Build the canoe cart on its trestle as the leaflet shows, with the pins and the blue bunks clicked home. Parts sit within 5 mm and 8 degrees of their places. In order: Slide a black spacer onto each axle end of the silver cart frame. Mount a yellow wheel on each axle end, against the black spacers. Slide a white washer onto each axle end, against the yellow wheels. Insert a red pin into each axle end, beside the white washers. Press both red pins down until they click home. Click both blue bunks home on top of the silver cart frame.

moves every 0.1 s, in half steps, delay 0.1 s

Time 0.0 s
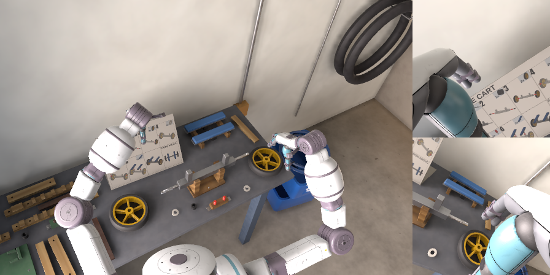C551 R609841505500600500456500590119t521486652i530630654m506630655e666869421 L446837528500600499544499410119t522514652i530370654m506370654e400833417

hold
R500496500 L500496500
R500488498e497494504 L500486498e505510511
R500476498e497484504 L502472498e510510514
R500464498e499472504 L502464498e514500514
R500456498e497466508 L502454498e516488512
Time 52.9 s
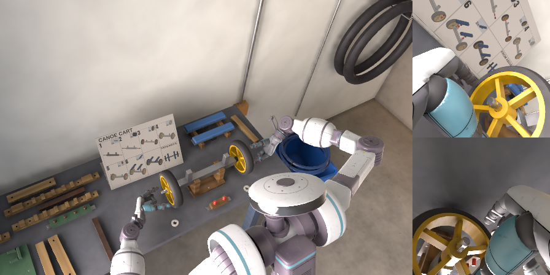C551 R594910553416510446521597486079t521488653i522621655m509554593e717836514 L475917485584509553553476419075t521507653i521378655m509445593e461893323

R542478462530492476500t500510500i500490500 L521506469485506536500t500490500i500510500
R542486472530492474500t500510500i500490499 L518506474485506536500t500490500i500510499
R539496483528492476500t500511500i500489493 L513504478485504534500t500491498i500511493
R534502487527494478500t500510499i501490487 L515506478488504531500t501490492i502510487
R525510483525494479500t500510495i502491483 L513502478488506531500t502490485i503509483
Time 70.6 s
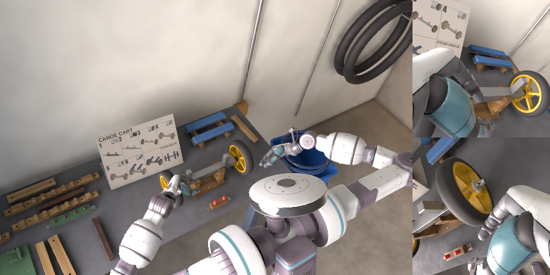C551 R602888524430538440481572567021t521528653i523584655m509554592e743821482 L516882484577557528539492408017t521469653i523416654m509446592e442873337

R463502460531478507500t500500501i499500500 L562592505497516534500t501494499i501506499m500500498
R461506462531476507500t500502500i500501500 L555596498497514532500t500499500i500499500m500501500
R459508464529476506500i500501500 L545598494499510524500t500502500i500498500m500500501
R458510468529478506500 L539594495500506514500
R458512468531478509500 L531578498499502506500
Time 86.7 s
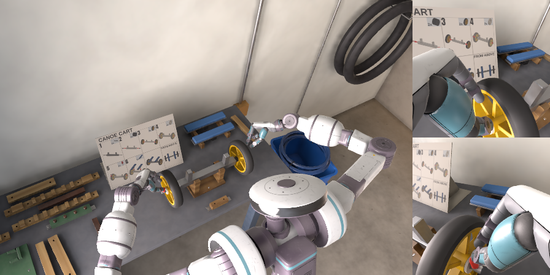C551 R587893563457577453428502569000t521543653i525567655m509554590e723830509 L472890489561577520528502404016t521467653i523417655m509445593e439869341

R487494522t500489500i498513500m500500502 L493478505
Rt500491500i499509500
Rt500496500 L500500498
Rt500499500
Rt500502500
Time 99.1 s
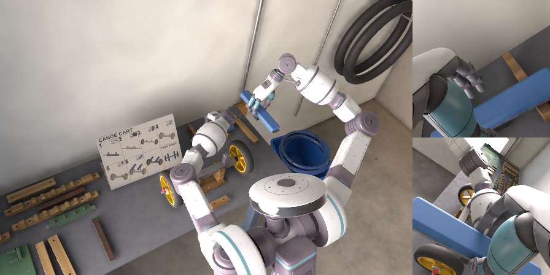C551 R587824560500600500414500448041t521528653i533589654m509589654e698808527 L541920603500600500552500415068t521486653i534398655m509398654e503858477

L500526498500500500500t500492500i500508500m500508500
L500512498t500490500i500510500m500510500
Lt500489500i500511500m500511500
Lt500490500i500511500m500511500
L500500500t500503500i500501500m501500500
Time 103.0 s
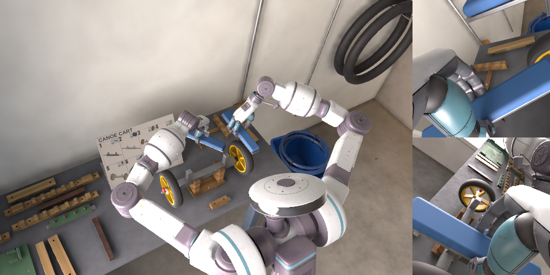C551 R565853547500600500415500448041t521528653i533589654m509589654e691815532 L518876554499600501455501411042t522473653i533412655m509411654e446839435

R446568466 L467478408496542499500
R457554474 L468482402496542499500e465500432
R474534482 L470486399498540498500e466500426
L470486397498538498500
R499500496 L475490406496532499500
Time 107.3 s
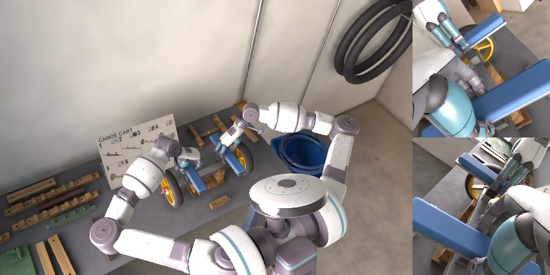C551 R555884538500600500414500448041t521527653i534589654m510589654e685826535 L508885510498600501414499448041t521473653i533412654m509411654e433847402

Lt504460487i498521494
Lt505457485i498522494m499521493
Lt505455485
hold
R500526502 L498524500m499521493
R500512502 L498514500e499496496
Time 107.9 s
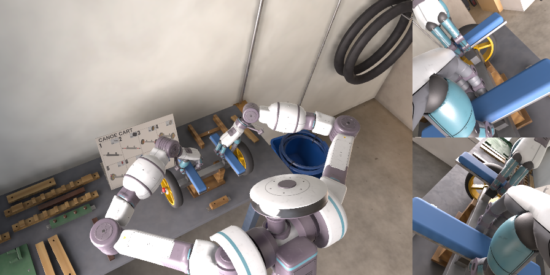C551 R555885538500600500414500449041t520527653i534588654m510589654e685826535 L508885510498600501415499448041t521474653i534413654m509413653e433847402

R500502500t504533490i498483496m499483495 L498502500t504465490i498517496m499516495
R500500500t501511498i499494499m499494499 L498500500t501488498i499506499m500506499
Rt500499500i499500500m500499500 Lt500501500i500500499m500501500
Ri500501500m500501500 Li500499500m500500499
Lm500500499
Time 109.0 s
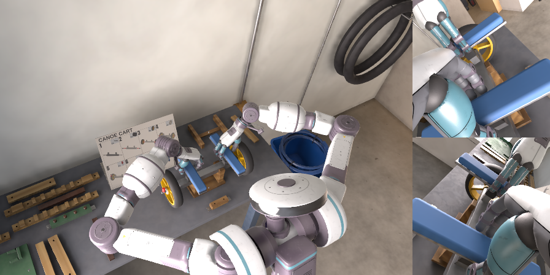C551 R555884538500600499414499448061t521517653i534598655m510599655e685826535 L508885510498600500414498449061t521483653i534402654m509402654e433846402

Rt500501500 Li500501500
R500498500 L500498500
R500486500 L500484500
R500468498e502482500 L500466498t500499500
R503444494e504472499 L505444495
R508426489e507470497 L508428487
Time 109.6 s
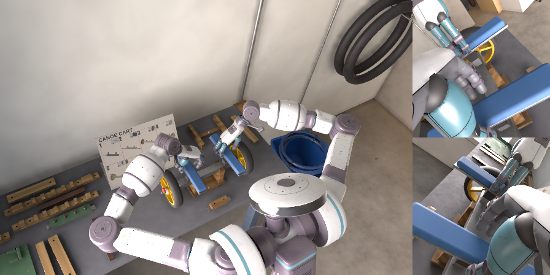C551 R555880538500600499414500448061t521517653i534598655m510599655e685824535 L508880510498600500414498449061t521483653i534402654m509402654e433845402

R511418481e507468495 L513418480
R516426474 L516424474
R516438474 L516438476
R513458480 L513458480
R506478489 L508480489
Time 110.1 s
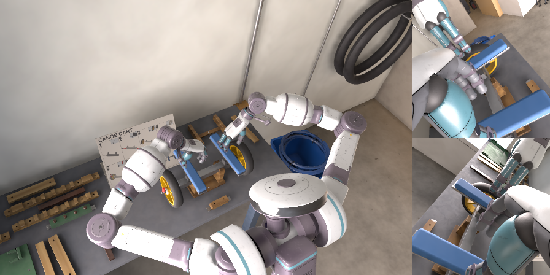C551 R558861533500600500414500448061t521517653i534598655m510599655e689817534 L511862505498600500414498449060t521482653i534402654m509402654e431837402

R502492498498500498500 L501492496
R500502500
hold
hold
hold
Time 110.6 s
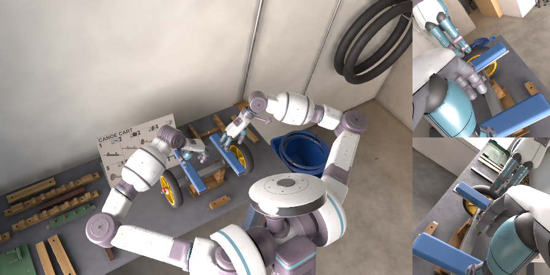C551 R558859532501600499414500448061t521517653i534598655m510599655e689816533 L511860504498600500414498449060t521482653i534402654m509402654e431836402

hold
hold
hold
hold
hold
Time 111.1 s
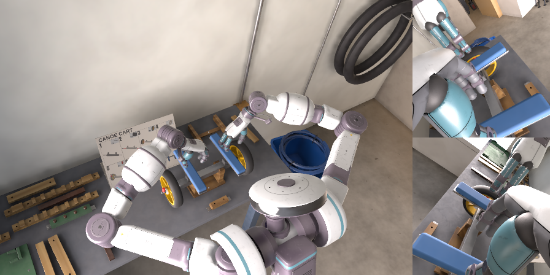C551 R558859532501600499414500448061t521517653i534598655m510599655e689816533 L511860504498600500414498449060t521482653i534402654m509402654e431836402

hold
hold
hold
hold
hold
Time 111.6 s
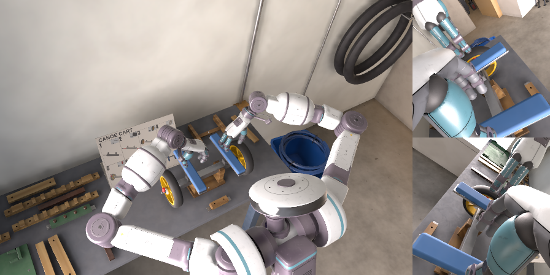C551 R558859532501600499414500448061t521517653i534598655m510599655e689816533 L511860504498600500414498449060t521482653i534402654m509402654e431836402

done
